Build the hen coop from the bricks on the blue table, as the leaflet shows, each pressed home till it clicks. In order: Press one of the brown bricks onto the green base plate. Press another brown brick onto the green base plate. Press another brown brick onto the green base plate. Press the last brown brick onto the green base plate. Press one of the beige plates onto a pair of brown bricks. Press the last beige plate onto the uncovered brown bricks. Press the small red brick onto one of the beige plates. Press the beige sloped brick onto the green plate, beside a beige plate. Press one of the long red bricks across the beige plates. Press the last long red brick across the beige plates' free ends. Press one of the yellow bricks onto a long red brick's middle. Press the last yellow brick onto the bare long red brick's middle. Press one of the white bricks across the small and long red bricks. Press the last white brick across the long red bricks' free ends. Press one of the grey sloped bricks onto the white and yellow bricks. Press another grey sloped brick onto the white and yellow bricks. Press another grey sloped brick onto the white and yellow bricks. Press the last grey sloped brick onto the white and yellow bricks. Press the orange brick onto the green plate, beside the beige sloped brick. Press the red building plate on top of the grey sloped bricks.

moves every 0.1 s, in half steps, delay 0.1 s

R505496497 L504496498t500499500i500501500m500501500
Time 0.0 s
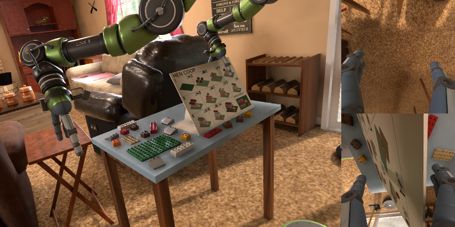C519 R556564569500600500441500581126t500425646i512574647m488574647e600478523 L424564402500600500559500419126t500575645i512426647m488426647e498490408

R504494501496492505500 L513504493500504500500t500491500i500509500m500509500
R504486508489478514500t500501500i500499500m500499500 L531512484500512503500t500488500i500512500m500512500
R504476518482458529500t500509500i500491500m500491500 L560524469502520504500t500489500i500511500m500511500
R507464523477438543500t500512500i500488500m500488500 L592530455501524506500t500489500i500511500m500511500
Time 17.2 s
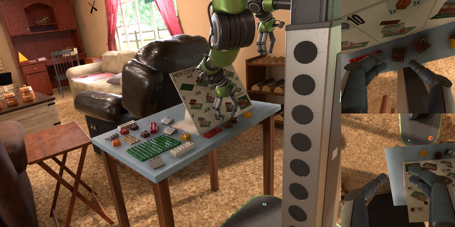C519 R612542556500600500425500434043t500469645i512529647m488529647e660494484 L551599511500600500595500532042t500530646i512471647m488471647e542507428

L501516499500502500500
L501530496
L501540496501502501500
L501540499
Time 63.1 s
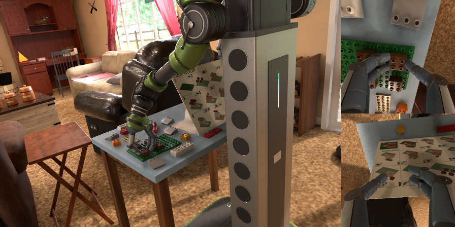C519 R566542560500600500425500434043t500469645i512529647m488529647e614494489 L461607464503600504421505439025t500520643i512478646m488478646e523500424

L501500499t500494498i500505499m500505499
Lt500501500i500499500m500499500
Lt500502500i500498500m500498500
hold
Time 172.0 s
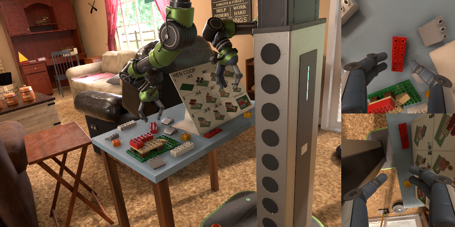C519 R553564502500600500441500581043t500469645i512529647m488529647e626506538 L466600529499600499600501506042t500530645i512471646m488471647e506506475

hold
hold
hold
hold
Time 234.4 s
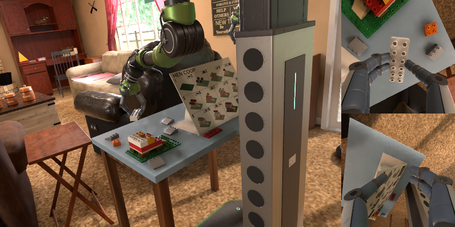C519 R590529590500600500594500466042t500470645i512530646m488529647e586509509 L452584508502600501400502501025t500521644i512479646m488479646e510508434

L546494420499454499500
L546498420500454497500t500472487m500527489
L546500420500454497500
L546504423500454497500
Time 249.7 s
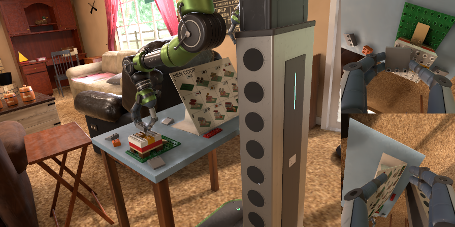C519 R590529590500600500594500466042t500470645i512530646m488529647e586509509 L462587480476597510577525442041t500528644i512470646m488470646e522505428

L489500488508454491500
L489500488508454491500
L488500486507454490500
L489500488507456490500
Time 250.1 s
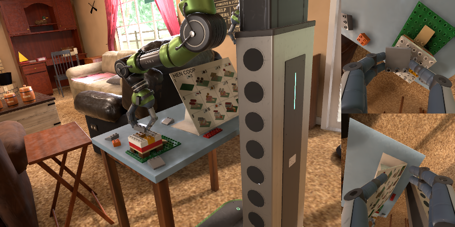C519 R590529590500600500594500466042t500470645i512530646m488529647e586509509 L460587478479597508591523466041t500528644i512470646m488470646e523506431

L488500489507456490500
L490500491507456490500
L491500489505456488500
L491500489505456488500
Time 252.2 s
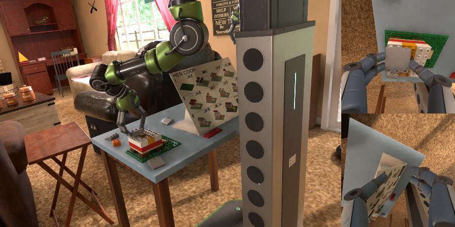C519 R590529590500600500594500466042t500470645i512530646m488529647e586509509 L455589473509599493578498562041t500528644i512470646m488470646e514508442

L501510499
L500506497
hold
hold
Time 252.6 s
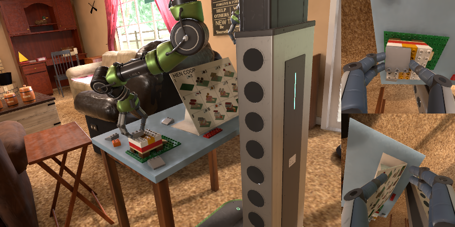C519 R590529590500600500594500466042t500470645i512530646m488529647e586509509 L455591473508600495578497562041t500528644i512470646m488470646e515508442

L503500497
L503500500
L504502501
L500502503
hold
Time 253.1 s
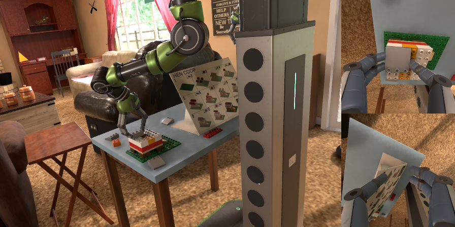C519 R590529590500600500594500466042t500470645i512530646m488529647e586509509 L455591473508600495578497562041t500528644i512470646m488470646e515508442

L497500500
L497502497
hold
L501506496
L504510496
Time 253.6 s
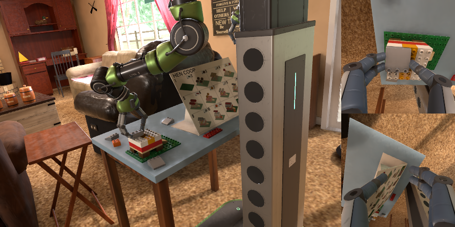C519 R590529590500600500594500466042t500470645i512530646m488529647e586509509 L454591473508600495578497562041t500528644i512470646m488470646e514508442

L504512496
L504512496
hold
hold
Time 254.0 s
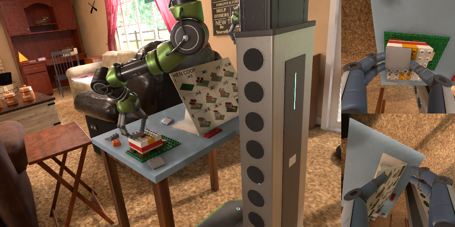C519 R591529590500600500594500466042t500470645i512530646m488529647e586508509 L455591473507600495578497562041t500529644i512470646m488471646e514508442

L503506497t500475493i500523493m500524492
L501502499t500483496i500516496m500517495
L501500499t500494499i500506499m500506499
L501500499500500500500t500500499i500499500m500499500
Lt500501500i500498500m500498500
Lt500502500i500497500m500497500
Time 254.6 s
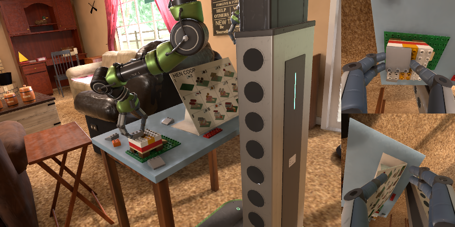C519 R590529590500600500594500466042t500470645i512530646m488529647e586509509 L454591473508600495578497562046t500531645i512468646m488468646e515508442

Lt500503500i500497500m500497500
hold
Lt500503500m500498500
L500496500i500499500
L501478499t500502501
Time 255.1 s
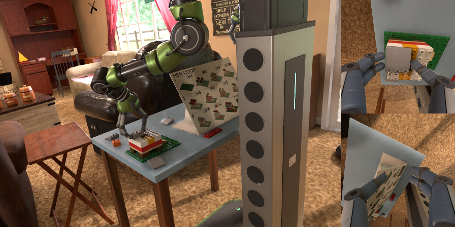C519 R590529590500600500594500466042t500470645i512530646m488529647e586509509 L455591473508600495578497562052t500535645i512466646m488466646e515508442

L500460500i500499501
L496460504502500504500m500499501
L491476510506498508500t500501500
L487492515508498510500
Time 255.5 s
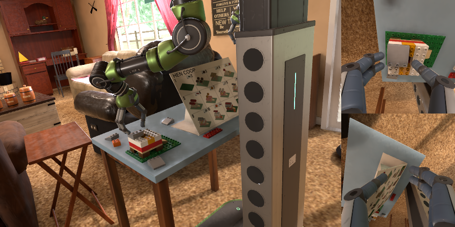C519 R590529590500600500594500466042t500470645i512530646m488529647e586509509 L454586474505600496578498562055t500536645i512465647m488465647e517508441

L487500515509498511500
L491500510506498508500
L496500504
hold
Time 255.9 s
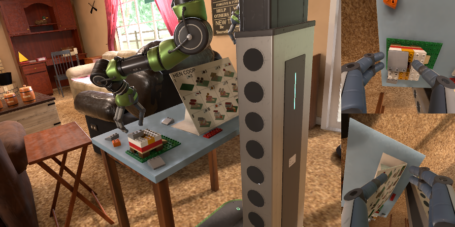C519 R590529590500600500594500466042t500470645i512530646m488529647e586509509 L452586476501600500578499563055t500537645i512465647m488465647e517508441

Lt500496500i500505500m500505500
Lt500495500
Lt500495500i500506500m500505500
Lt500495500i500506500m500506500
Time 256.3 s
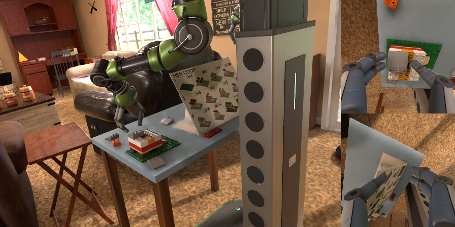C519 R590529590500600500594500466042t500470645i512530646m488529647e586509509 L452586476500600500578500563047t500533645i512469647m488469647e517508441

Lt500495500i500506500m500506500
Lt500495500i500506500m500506500
Lt500495500i500506500m500506500
Lt500495500i500506500m500506500
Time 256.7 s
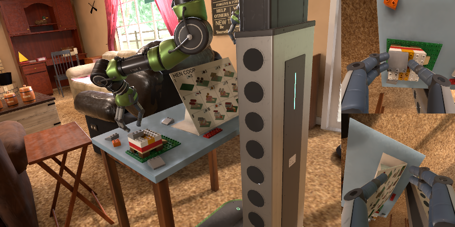C519 R590529590500600500594500466042t500470645i512530646m488529647e586509509 L452586476500600500578500563034t500527645i512476647m488476647e517508441

Lt500495500i500506500m500506500
Lt500495500i500506500m500506500
Lt500495500i500506500m500506500
Lt500495500i500506499m500506499
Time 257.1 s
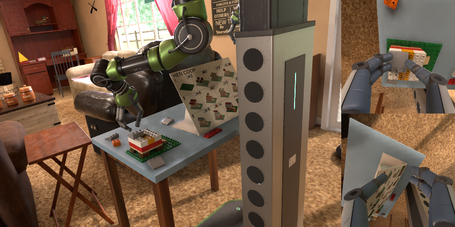C519 R590529590500600500594500466042t500470645i512530646m488529647e586509509 L452586476500600500578500563021t500521645i512483647m488483647e517508441

Lt500495500i500506499m500506499
Lt500495500i500506500m500506500
Lt500495500
Lt500495500i500505500m500505500
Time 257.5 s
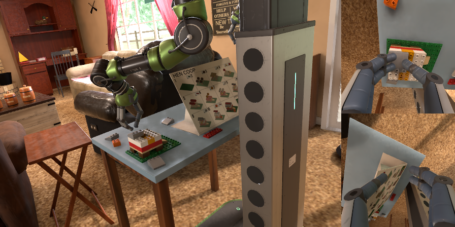C519 R590529590500600500594500466042t500470645i512530646m488529647e586509509 L452586476500600500578500563008t500515645i512490647m488489647e517508441

Lt500495500i500506500m500505500
Lt500495500m500505500
L501502499t500495500m500504500
L501512499t500495500
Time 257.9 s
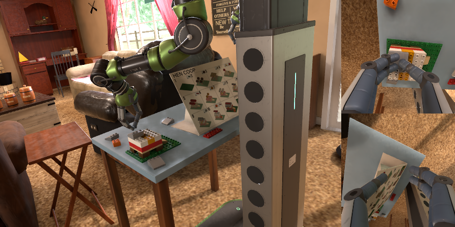C519 R590529590500600500594500466042t500470645i512530646m488529647e586509509 L452586476500600500578500563000t500509645i512495647m488495647e517508441

L501522499t500493497i500507497m500506497
L501528499t500483491i500515493m500515493
L503530497t500477485i500520489m500520489
L508532494t500473481i500523486m500522488
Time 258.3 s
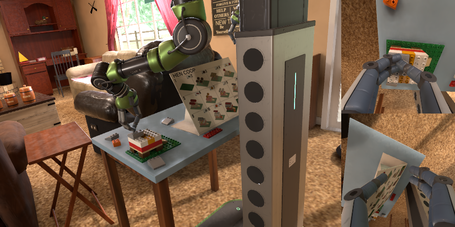C519 R590529590500600500594500466042t500470645i512530646m488529647e586508509 L451589476500600500578500563000t500503643i512499645m488501643e516508441

L511536494
L512530492t500478485i500519488m500515493
Lm500510495
L508520491t500484490m500507497
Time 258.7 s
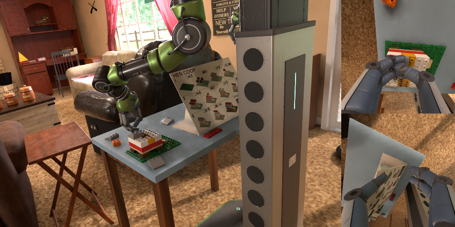C519 R591529590500600500594500466042t500470645i512530646m488529647e586508509 L452591477500600500578500563000t500495638i512506641m488511637e516508441

hold
hold
L509524490
L509528490
L509528490
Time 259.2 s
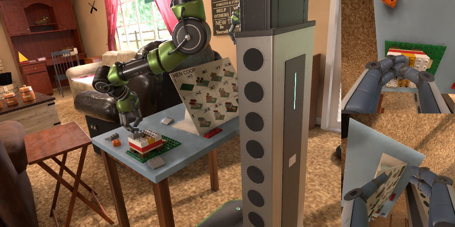C519 R591529590500600500594500466042t500470645i512530646m488529647e586509509 L452592477500600500578500563000t500495637i512506641m488511636e516508441

hold
hold
L505504494
L503484497
L500474500
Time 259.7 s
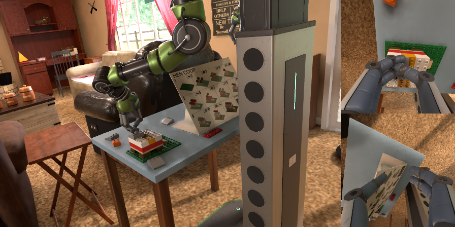C519 R590529590500600500594500466042t500470645i512530646m488529647e586509509 L452591476501600500578499563000t500495638i512506641m488510638e516508441

L497470500500500503500i500514492
L500470500505506507500t500486490i500513492
L499472501510516512500t500488492i500511494m500507497
L492478509518538522500m500506497
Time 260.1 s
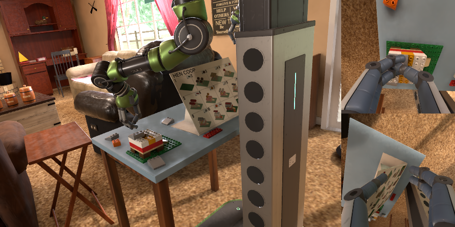C519 R590529590500600500594500466042t500470645i512530646m488529647e586509509 L452586477498600502580501561000t500495639i512505642m488509639e519508440

L481486518521562530500t500489493i500510494
L472498528517584532500t500499498i500500498m500496501
L463504534507598531500t500520505i500481503m500476506
L461508537497606527500t500534507i500466505m500463507
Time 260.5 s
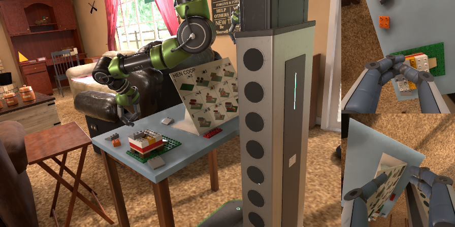C519 R591529590500600500594500466042t500470645i512530646m488529647e586509509 L447585481484597516597512521000t500497638i512504641m488507640e518508440

L461510540487608526500t500533507
L462512541480606522500t500531507
L462510541473604521500t500514501i500488500m500485501
L462506541468604520500i500495500
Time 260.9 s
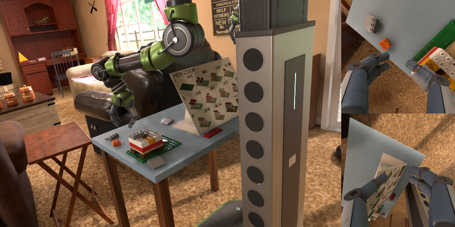C519 R590529590500600500594500466042t500470645i512530646m488529647e586509509 L440587488482597518587525458040t500529645i512472647m488473647e507509443

L465502541465604517500
L464498543461602516500
L463492544460600515500
L463486547457600512500
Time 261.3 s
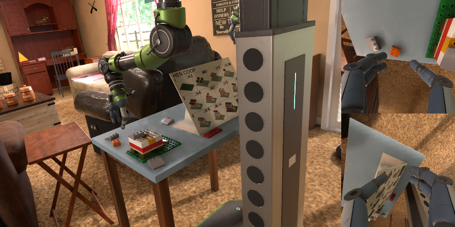C519 R590529590500600500594500466042t500470645i512530646m488529647e586509509 L433587496480598508543516411045t500532645i512470647m488470646e498509450

L461478549455600511500
L460468553454600506500
L459458557455598502500
L458438559454590494500
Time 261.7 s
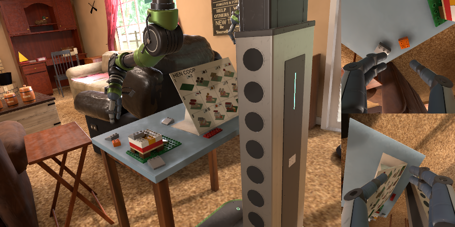C519 R590529590500600500594500466042t500470645i512530646m488529647e586509509 L426582505477597494484491402045t500532645i512470647m488470646e493507459

L459424557457576485500
L468420547464552481500
L479432532472530480500
L491456516484514488500
